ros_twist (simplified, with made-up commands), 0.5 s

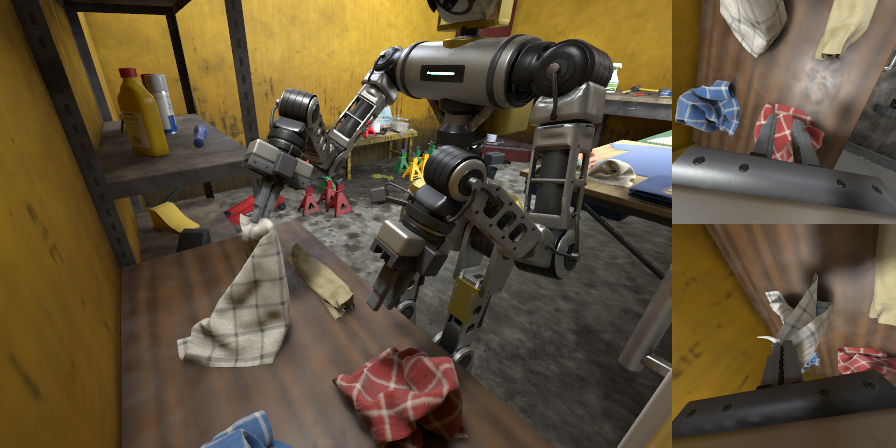R 543 20 1024, 55 26 -79, -83 16 -53, 3. L 438 234 946, 41 -12 -90, -91 -5 -41, 22. Base. Camera 685 518 1269, -45 -76 -46, -85 52 -2

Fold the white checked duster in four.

right_twist: {linear: {x: 0.004, y: -0.009, z: 0.118}, angular: {x: 0.06, y: -0.25, z: 0.04}}
right_gripper: {position: 0.000}
left_twist: {linear: {x: 0.000, y: 0.000, z: 0.000}, angular: {x: 0.00, y: 0.00, z: 0.00}}
left_gripper: {position: 0.022}
cmd_vel: {linear: {x: 0.000, y: 0.000}, angular: {z: 0.000}}
